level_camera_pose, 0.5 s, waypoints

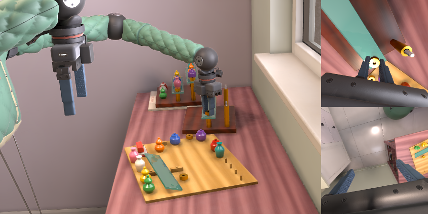R -194 283 944, 0 100 0, 4 0 100, 110. L 143 616 1774, 0 100 0, 61 0 -79, 24. Base. Camera 1463, -2 31 95, 100 7 0
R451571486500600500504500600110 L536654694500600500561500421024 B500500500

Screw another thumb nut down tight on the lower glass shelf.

L536654693500600500458500409014
